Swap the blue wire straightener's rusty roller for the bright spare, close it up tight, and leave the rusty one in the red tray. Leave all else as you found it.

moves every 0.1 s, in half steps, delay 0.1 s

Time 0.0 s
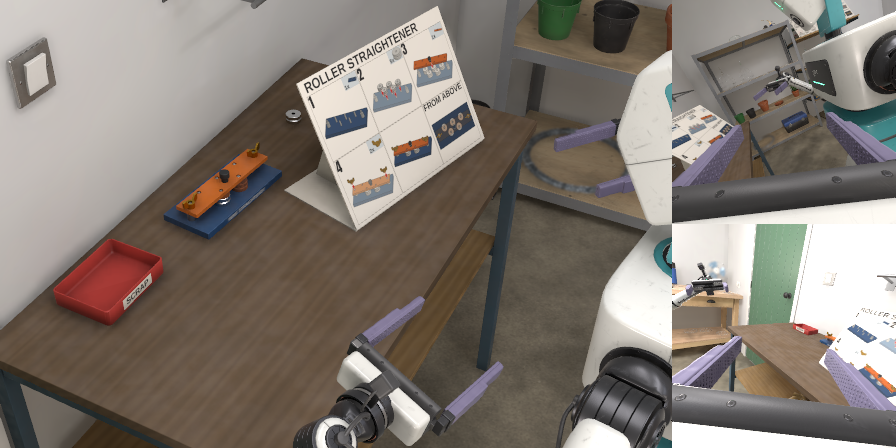C539 R601741586406507466466498594128e704786570 L539734479567507574571523434128e542773391

hold
R500496500 L500496500
R500486500e500486500 L500486500e500486500
R500470500e499470499 L500470500e500470500
R500458500e500458500 L500458500e500458500
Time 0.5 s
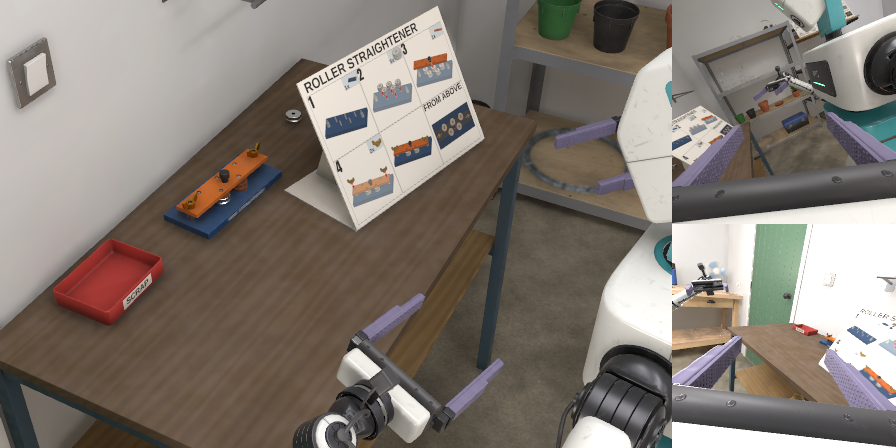C539 R601738586406507466466498594128e704785570 L539732479567507574571523434128e542772391

R500450500e500454506 L500450500e497454500
R500450500e500454506 L500450500e497454500
R500454500e500456503 L500454500e497456500
R500458500e500458500 L500458500e500458500
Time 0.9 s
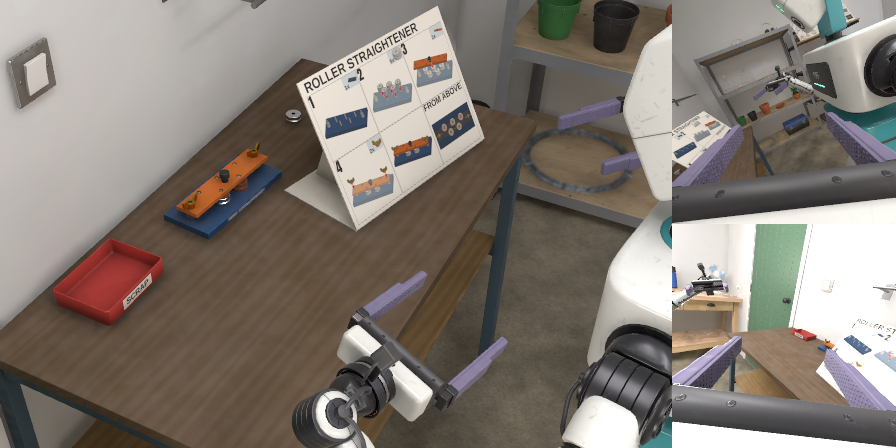C539 R601728586406507466466498594128e704775571 L539721479567507574571523434128e541762391

R500458500e500458500 L500458500e500458500
R500460500e501460499 L500460500e500460500
R500462500e500462497 L500462500e500462500
R500462500e499460499 L500460500e500460500
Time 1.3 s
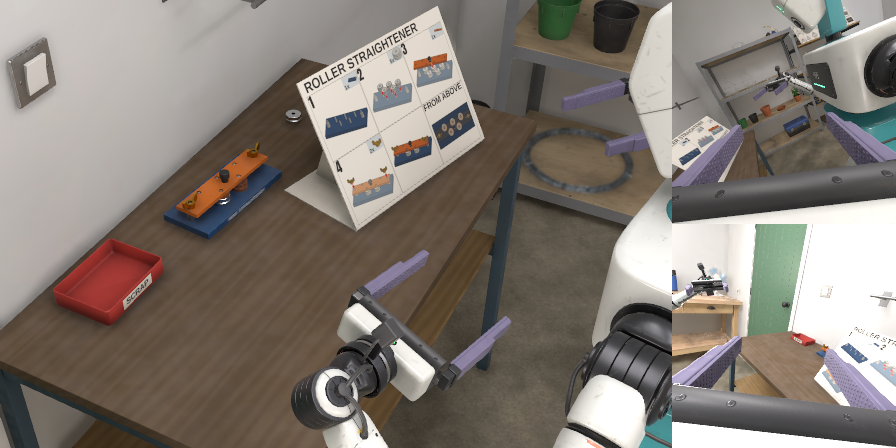C539 R601718586406507466466498594128e704766571 L539712479567507574571523434128e541753391

R500460500e499460499 L500460500e500460500
R500462500e500460497 L500462500e503462500
R500472500e501464489 L500472500e506466500
R500486500e501480492 L500486500
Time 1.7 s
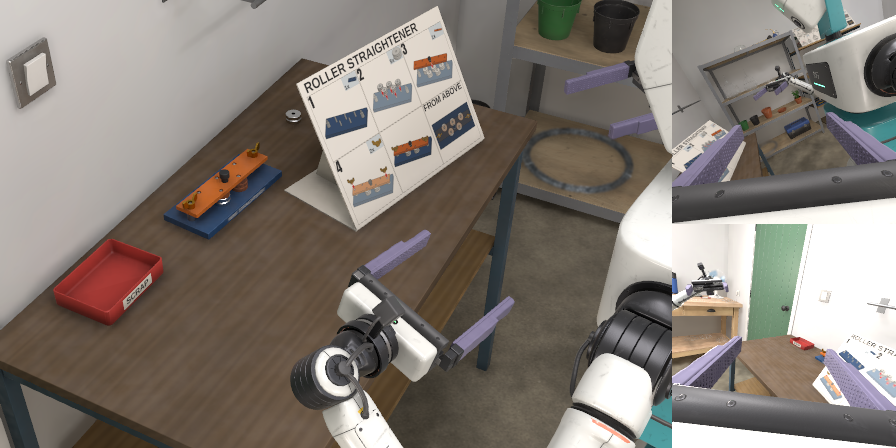C539 R601710586406507466466498594128e704757571 L539704479567507574571523434128e541744391

hold
hold
hold
hold
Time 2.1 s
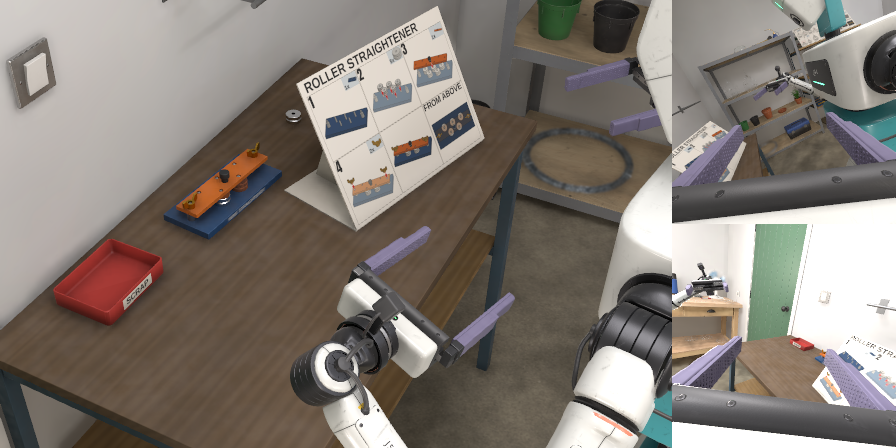C539 R601709586406507466466498594128e704755570 L539703479567507574571523434128e542742391

hold
B505500501
B517500504
B532500507
B545500509
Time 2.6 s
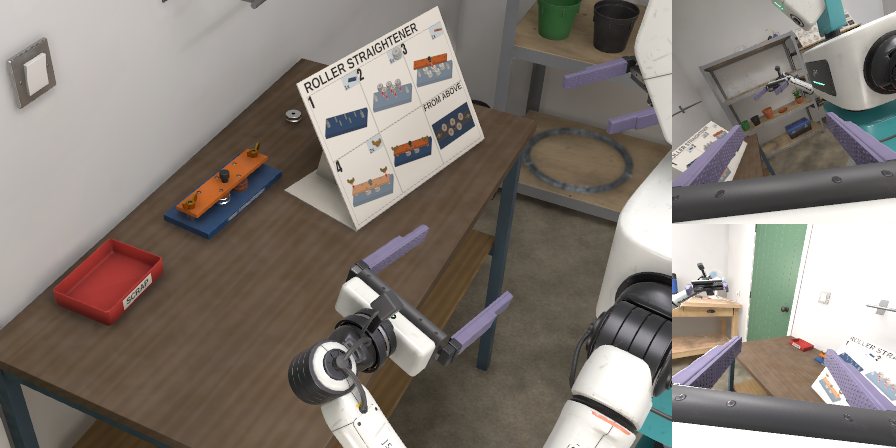C539 R599709587406507465465497594128e701755572 L538702480566507575572523434128e540742392

B554501511
B558501513
B557501513
B552500511
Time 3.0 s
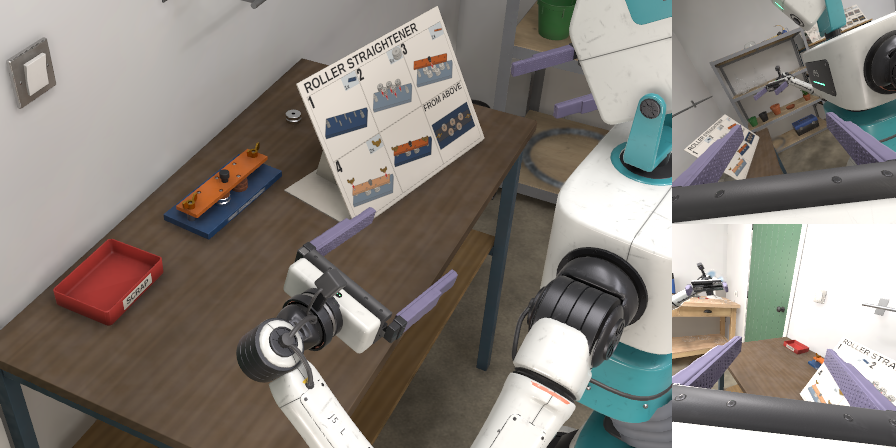C539 R577709600408507462462498593128e680755587 L519703491564507577574523437128e525742402

B542500509
B530500506
B515500503
B504500504
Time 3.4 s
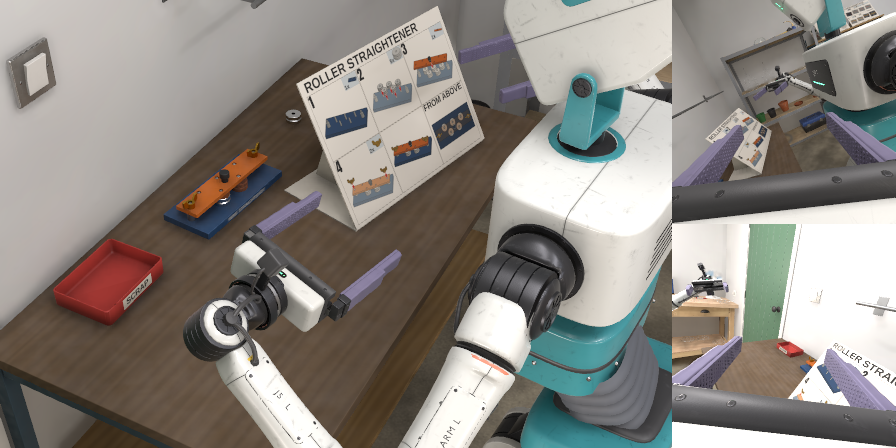C539 R558709610409507460459498591128e662755600 L503703499562507578576522439128e512742411

B499500510
B499500520
B501500531
R497500500 B502500540
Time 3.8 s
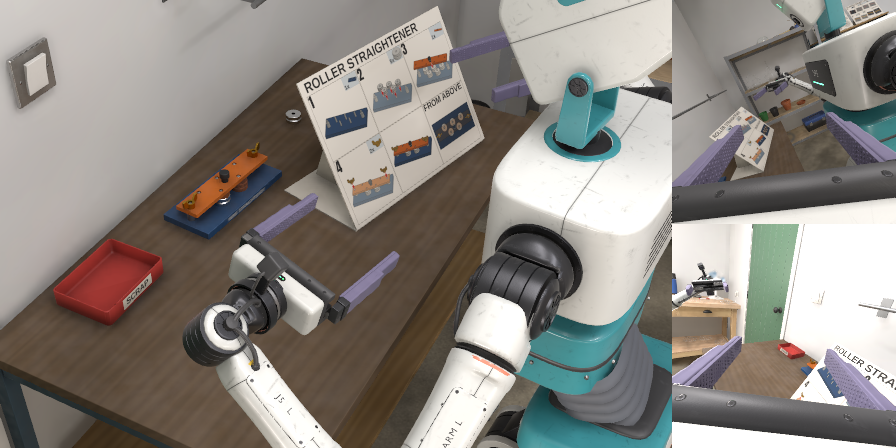C539 R554709609410507457457498590128e658755603 L503703497559507580577523441128e514742409

B503500548
L501500497 B503500556
B503500564
B502501569
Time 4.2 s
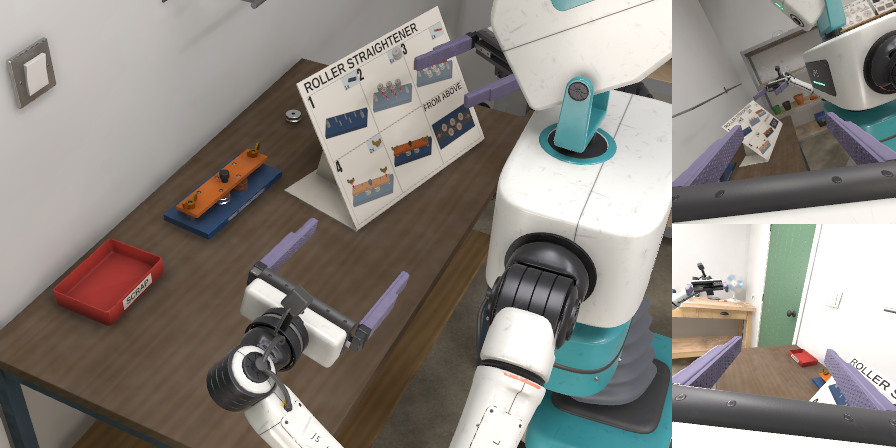C539 R539709603417507444444498583128e643755612 L505703484547507588585523453128e528742399

R499500498 B503501573
B503500577
B503500579
L500500500500500500500 B503500579
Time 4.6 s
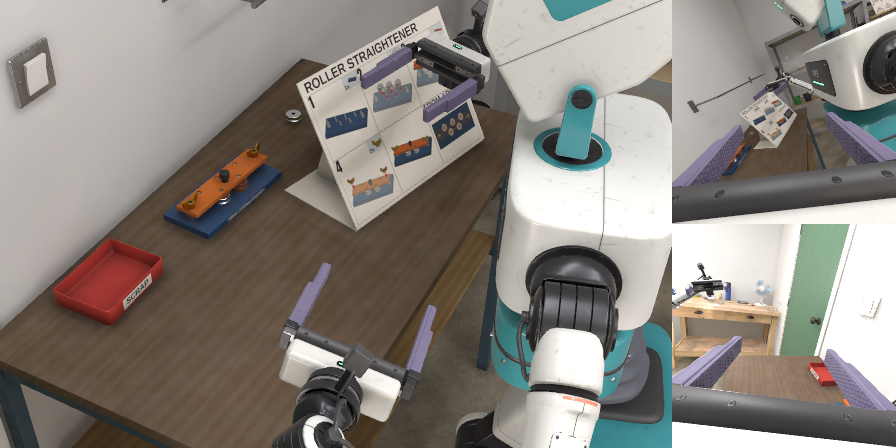C539 R518709588432507427427498568128e618755620 L511703465526507596594523473128e553742388

B503500578
R500500500500500500500 L500500500 B503500577
B503500574
B502500569
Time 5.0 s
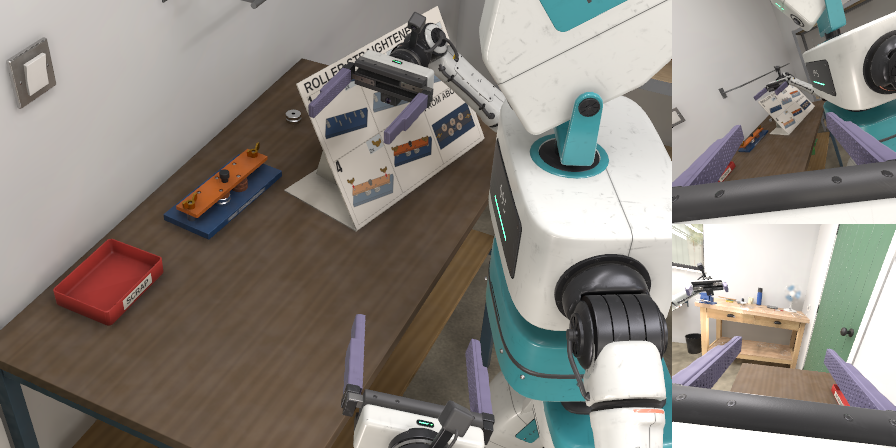C539 R500709568451507413413498549128e589755623 L523703447502507600597523496128e582742382

R500500502 B502501563
B502501556
B502500548
L500500502 B501500539
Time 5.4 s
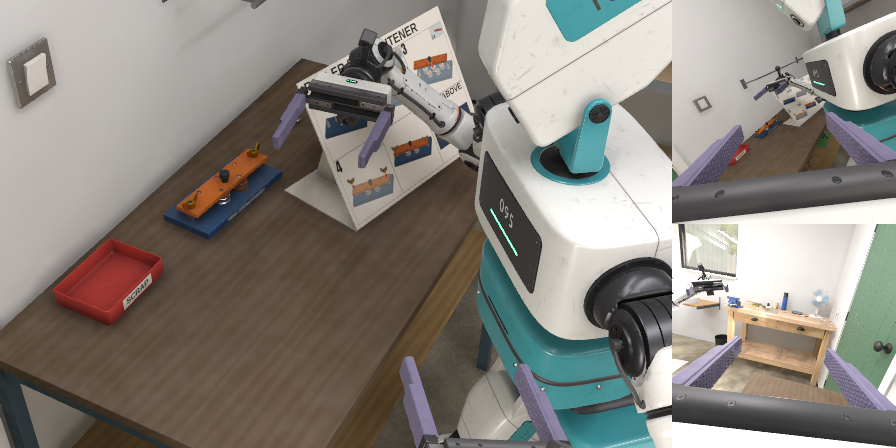C539 R489709549469507405405498531128e566755620 L535703435483507598596523515128e606742382

R502500502 B501500530
B501500521
L498500499 B501500511
R499500502 L498500501
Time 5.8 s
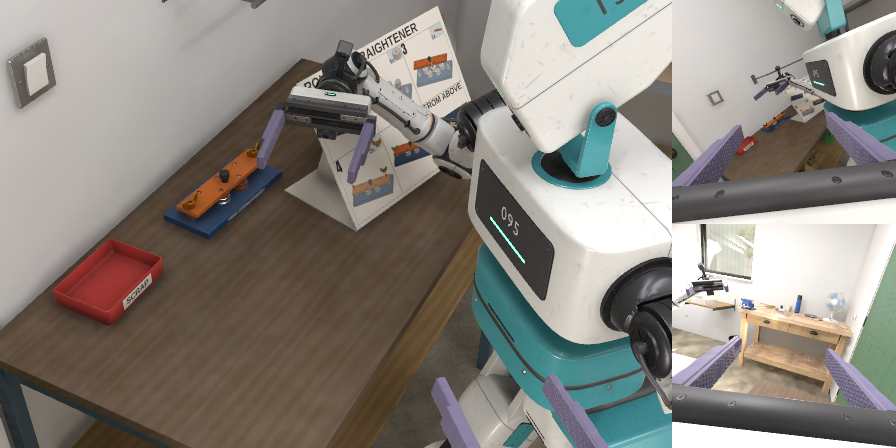C539 R486709539478507403402498522128e555755617 L542703430473507596594523524128e618742384

hold
hold
hold
hold
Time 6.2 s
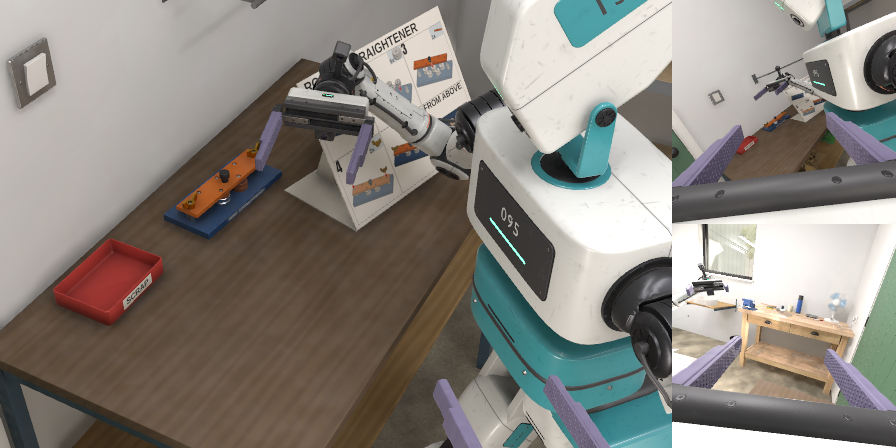C539 R485709539479507403402498521128e554755617 L542703430473507596594523525128e618742384

E491500
E467500
E434501
E401501
E377501
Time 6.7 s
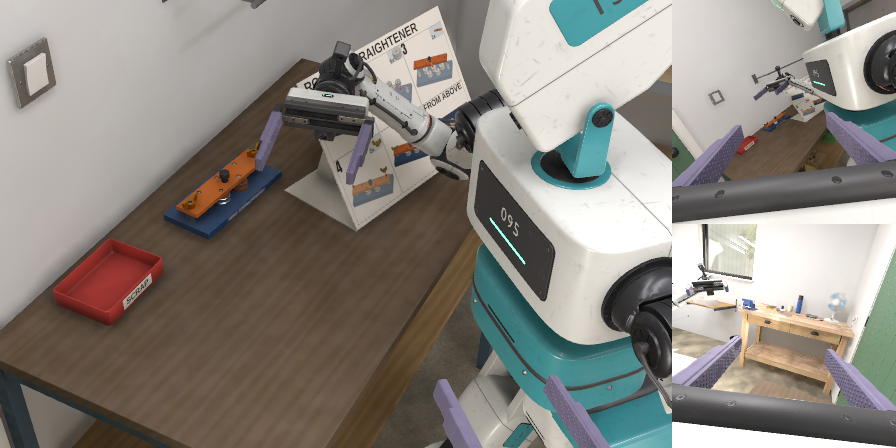C539 R485709539479507403402498521128e554755617 L542703430473507596594523525128e618742384

E366501
E369501
E388501
E419501
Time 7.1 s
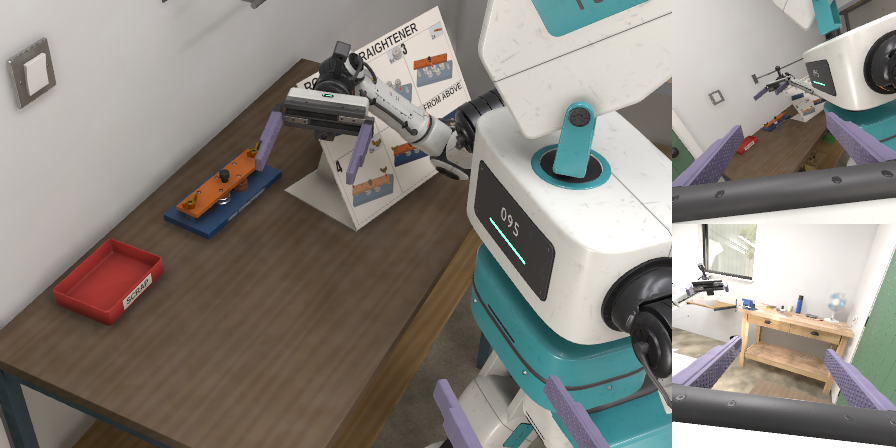C539 R485709539479507403402498521128e554755617 L542703430473507596594523525128e618742384

hold
hold
hold
hold
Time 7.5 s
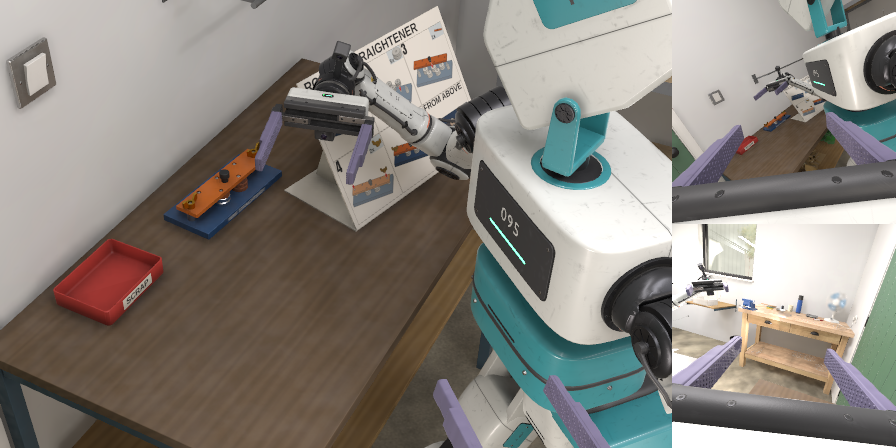C539 R485709539479507403402498521128e554755617 L542703430473507596594523525128e618742384

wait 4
R500500497
R499502493502498499500
R497502487502496496500e483498501
R494504482502496493500e476498499
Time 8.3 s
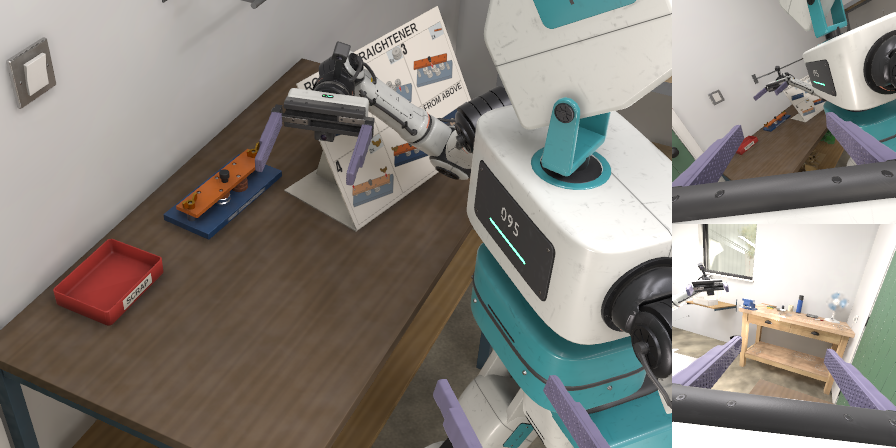C539 R485709538479508402402498521128e554754617 L542703430473507596594523525128e618742384

R493506475503494495500e471494502
R494508469505492493500e467492503
R493510465507492489500e461490503
R492512461510492490500e457486504
